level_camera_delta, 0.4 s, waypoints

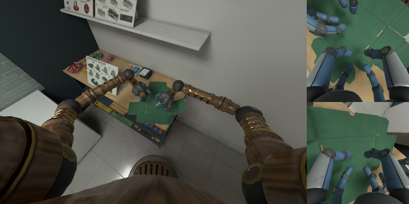R 54 779 504, -43 90 1, -61 -30 74, 60, tips 0 -40 179, 40 0 179, 0 40 179, -39 0 179. L -79 764 589, 36 93 -1, -18 5 -98, 60, tips 0 40 179, 39 0 179, 0 -40 179, -40 0 179. Base. Head 5 55. Camera 859, 0 82 57, 100 0 0

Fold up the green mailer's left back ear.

R493553499501500500499t500500500i500500500m500500500r501500500 L460529531494486504499t500501500i501500500m500500500r500500500 B500500500
